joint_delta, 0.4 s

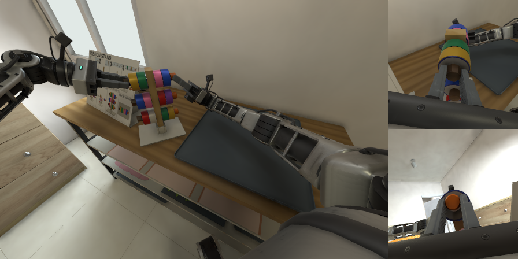R joints 60 28 -61 43 15 82 -100, 592 -156 236, 11 76 64, 99 -3 -13, 24. L joints 80 23 -59 55 -53 69 -78, 598 16 244, 5 -94 -34, -97 3 -24, 22. Torso joints 334. Base. Head -23 42. Camera 117 -33 414, 69 -29 -67, -39 -92 0

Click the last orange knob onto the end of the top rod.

R498488501510496483490476 L501488497502495488507478 B500500500
